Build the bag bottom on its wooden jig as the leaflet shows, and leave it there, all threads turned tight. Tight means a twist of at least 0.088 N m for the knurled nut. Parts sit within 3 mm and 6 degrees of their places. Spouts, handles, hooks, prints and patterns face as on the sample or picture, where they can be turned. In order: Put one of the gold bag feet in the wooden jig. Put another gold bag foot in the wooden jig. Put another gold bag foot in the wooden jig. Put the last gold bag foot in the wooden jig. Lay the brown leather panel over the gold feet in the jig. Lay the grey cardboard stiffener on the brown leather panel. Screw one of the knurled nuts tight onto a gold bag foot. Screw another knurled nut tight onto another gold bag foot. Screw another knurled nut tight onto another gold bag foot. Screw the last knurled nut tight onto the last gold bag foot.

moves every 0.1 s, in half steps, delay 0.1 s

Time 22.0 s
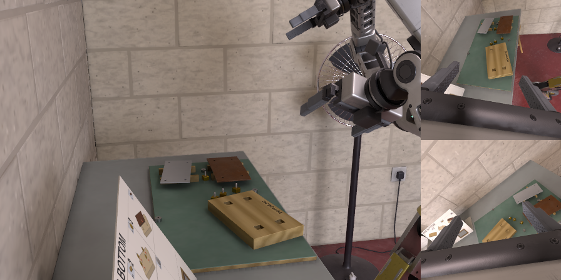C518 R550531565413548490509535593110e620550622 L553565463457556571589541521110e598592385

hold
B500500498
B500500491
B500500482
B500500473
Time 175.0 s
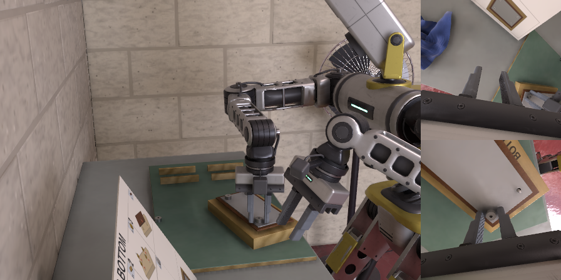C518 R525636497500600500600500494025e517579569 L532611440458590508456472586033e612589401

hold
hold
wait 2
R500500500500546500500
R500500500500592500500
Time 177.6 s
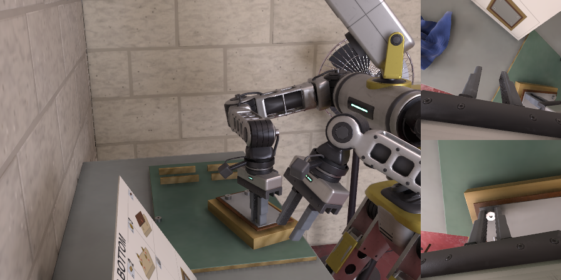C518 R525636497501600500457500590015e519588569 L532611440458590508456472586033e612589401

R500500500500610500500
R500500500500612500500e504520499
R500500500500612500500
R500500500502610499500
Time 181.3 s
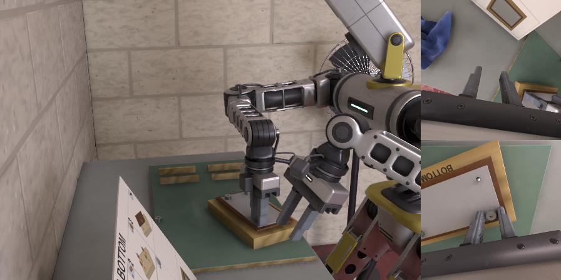C518 R525636497500600500547500412025e517581569 L532611440458590508456472586033e612589401

R499500498500388500500
R499500498500390500500
R500498500500398500500
R500498500500436500500
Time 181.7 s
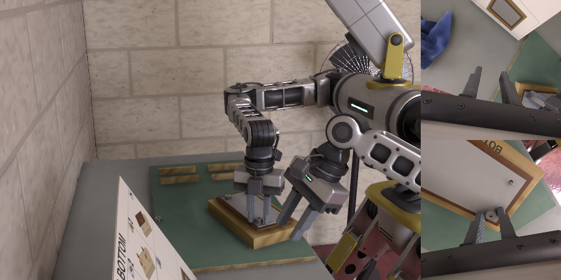C518 R525636497500600500597500474025e517579569 L532611440458590508456472586033e612589401

R500500500500476500500
hold
R500500500500500500475
hold
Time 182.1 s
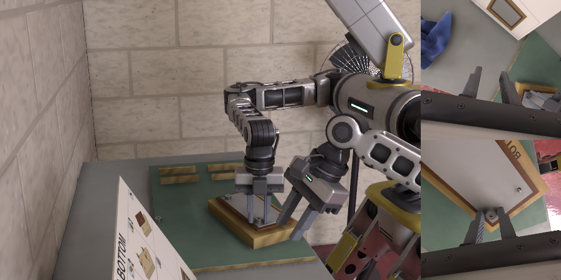C518 R525636497500600500600500494025e517579569 L532611440458590508456472586033e612589401

hold
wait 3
R500500500500548500500
R500500500500594500500
R500500500500608500500
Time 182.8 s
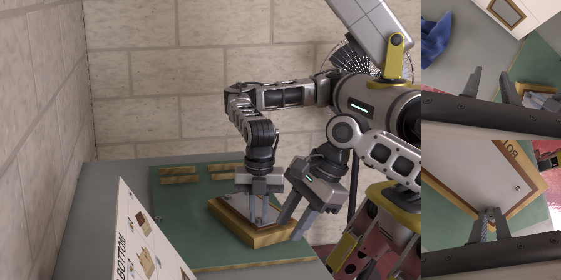C518 R525636497500600500598500480015e517579569 L532611440458590508456472586033e612589401

R500500500500610500500e501514502
R500500500500610500500
R500500500500610500500
R500500500500610500500
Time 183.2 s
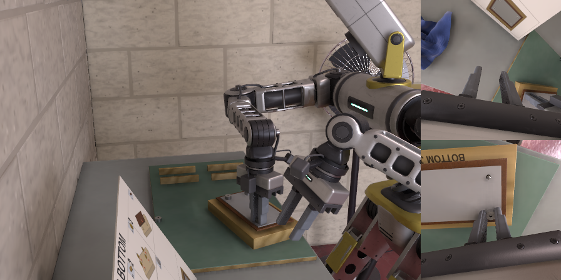C518 R525636497500600500551500414015e518581569 L532611440458590508456472586033e612588401

R500500500500610500500
R500500500500610500500
R500500500500610500500
R500500500500610500500
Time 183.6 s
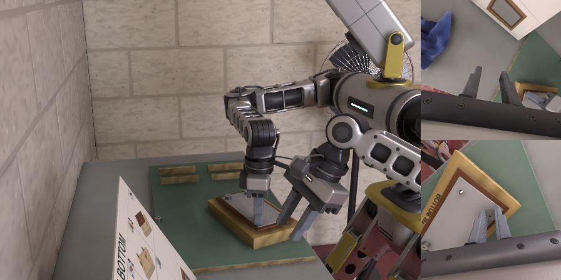C518 R525636497500600500481500402015e518583569 L532611440458590508456472586033e612588401

R500500500500612500500
R500500500501612502500
R500500500501610502500
R500500500500610500500
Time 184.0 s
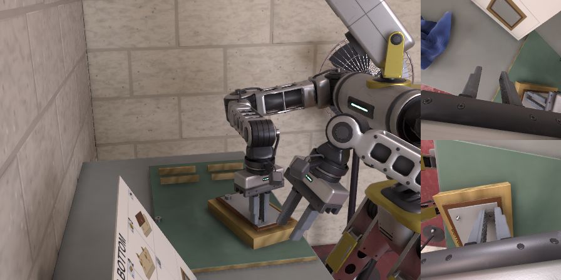C518 R525636497500600500409500458015e518584569 L532611440458590508456472586033e612588401

R500500500500610500500
R500500500500610500500
R500500500500610500500
R500500500500610500500
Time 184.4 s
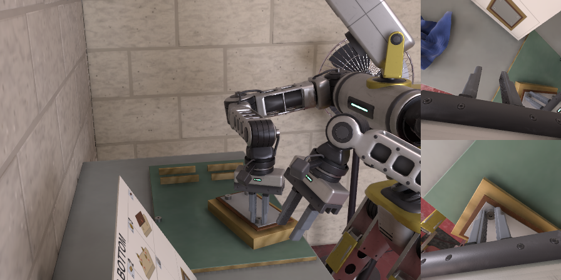C518 R525636497500600500408500538015e518586569 L532611440458590508456472586033e612588401

R500500500500610500500
R500500500500610500500
R500500500500610500500
R500500500502610499500
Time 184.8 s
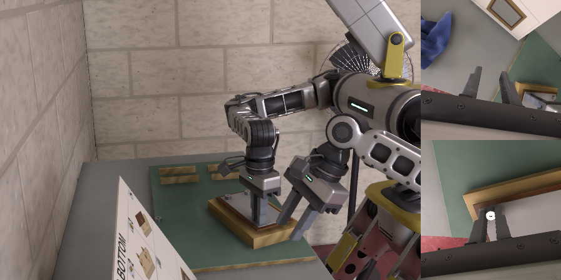C518 R525636497501600500466501594015e519588569 L532611440458590508456472586033e612588401

R500500500502610499500
R500500500501612502500
R500500500501612502500
R500500500500610500500
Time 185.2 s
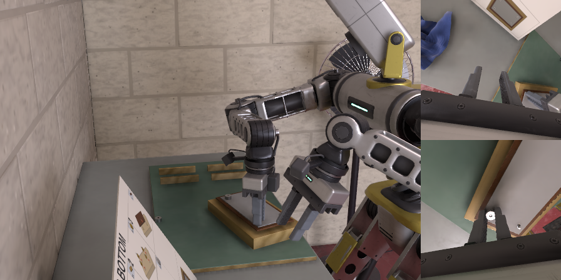C518 R525636497500600500548500588015e519591569 L532611440458590508456472586033e612588401

R500500500499602498510
R500500500500564500500
hold
hold
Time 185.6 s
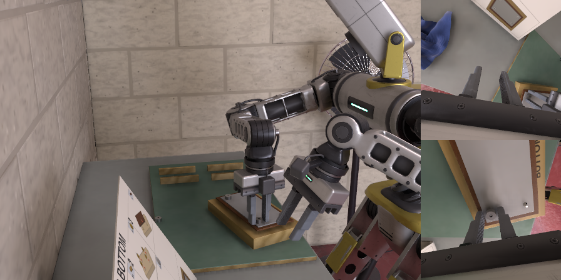C518 R525636497500600499593500538025e520593569 L532611440458590508456472586033e612588401

hold
hold
R500500500500454500500
R500500500500408500500
R500500500500392500500e497492502
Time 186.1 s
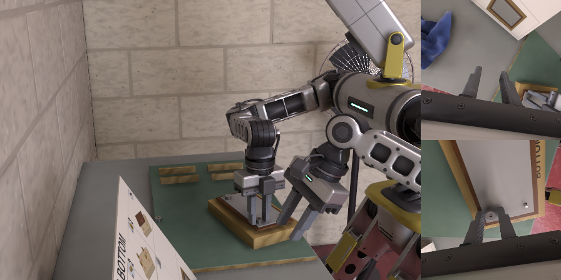C518 R525637497500600500587500549025e520593568 L532611440458590508456472586033e612588401

R500500500500390500500
R500500500500390500500
R498498501500390500500
R500500500500390500500
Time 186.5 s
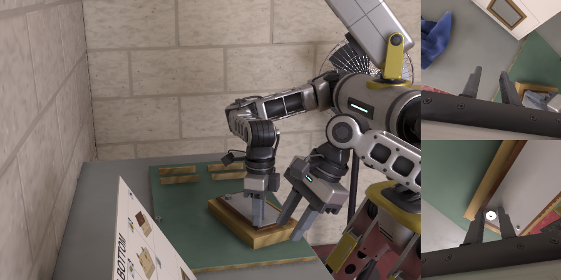C518 R525637497500600500523500597025e519590569 L532611440458590508456472586033e612589401

R500500500500390500500
R500500500500390500500
R500500500500390500500
R500500500500390500500
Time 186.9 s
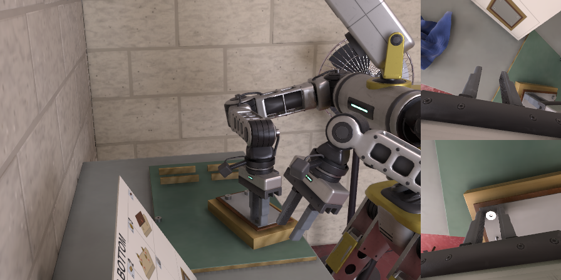C518 R525636497500600500443500582025e518587569 L532611440458590508456472586033e612589401

R500500500500390500500
R500500500500388500500
R500500500500388500500
R498500501500390500500
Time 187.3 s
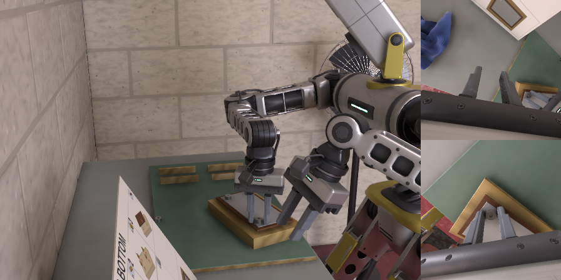C518 R525637497500600501403500524025e518585569 L532611440458590508456472586033e612589401

R498500501500390500500
R500500500499390498500
R502500499500390500500
R500500500500390500500
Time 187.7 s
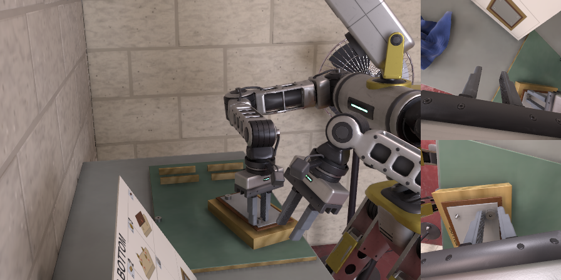C518 R525637497500600500424500435025e518583569 L532611440458590508456472586033e612589401

R500500500500390500500
R500500500500390500500
R500500500500390500500
R500500500500390500500
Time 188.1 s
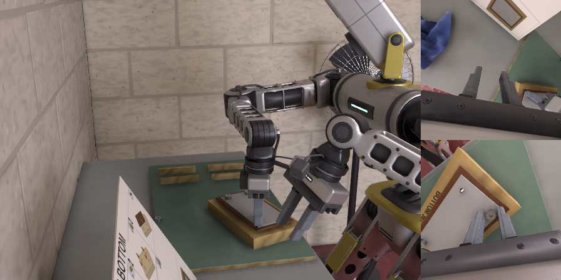C518 R525637497500600500486500401025e518581569 L532611440458590508456472586033e612589401

R500500500500390500500
R500500500500390500500
R500500500500390500500
R500500500500390500500
